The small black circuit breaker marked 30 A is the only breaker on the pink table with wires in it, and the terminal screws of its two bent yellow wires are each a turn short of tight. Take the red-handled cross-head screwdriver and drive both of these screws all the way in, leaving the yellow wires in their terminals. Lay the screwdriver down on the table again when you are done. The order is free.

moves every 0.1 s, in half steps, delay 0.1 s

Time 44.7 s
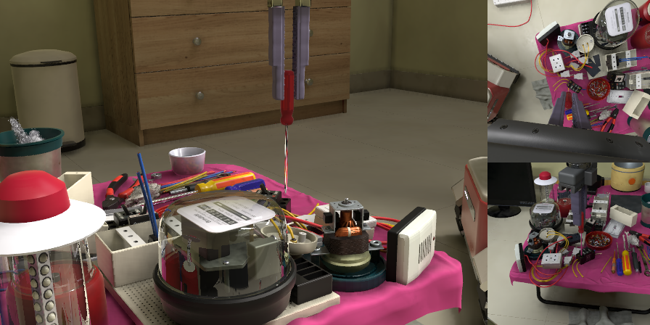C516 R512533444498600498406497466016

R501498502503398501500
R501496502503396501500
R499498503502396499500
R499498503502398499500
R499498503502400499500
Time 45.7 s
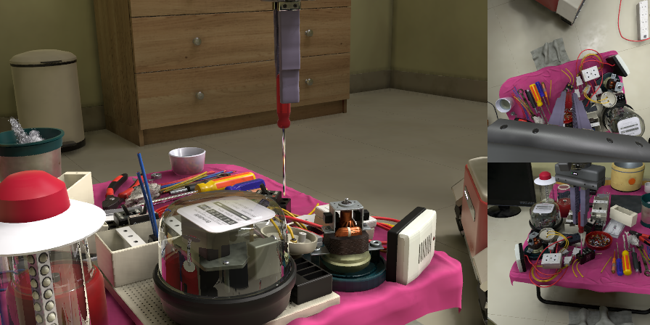C516 R511534445500600500512500401016

hold
R503506501
R504514499
R504514499
hold
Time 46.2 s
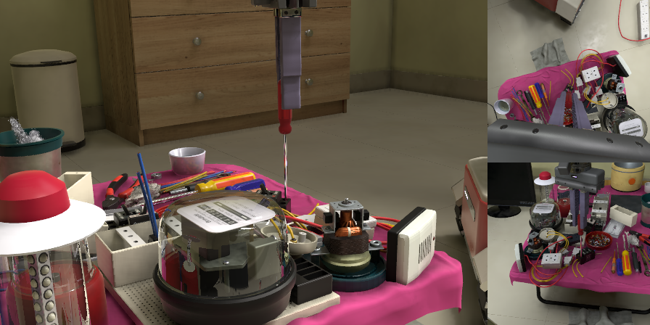C516 R512536445500600500512500401016

hold
R500494500
R497490499
R498496501
R501506502
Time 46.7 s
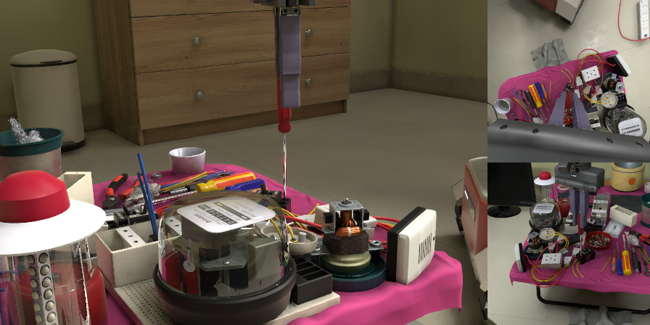C516 R511535445500600500512500401016

R503508501
hold
hold
R500496500
R499490498
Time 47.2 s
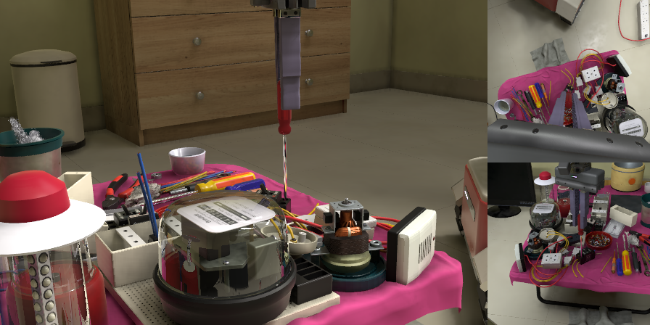C516 R512536445500600500512500401016

R499496498
R502506499
R503508501
hold
hold
R503508501500506500500
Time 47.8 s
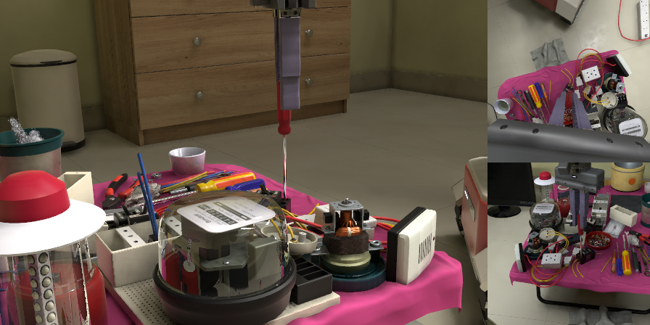C516 R511536445500600500512500401016

R506514501500518500500
R507520500500546500500
R506524498499574498500
R506524498499592498500
R508524497500596500500
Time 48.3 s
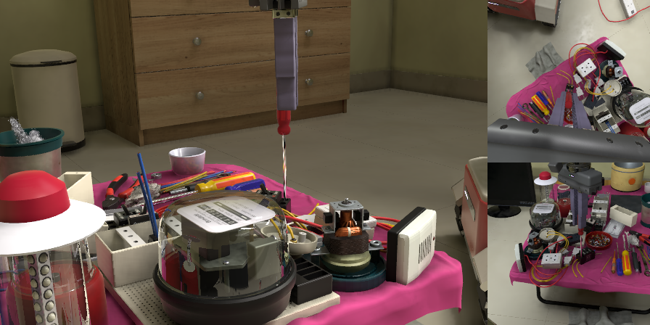C516 R511536444501600500474500404016

R509524499500568500500
R508524502500532500500
hold
hold
R508524502499540498500
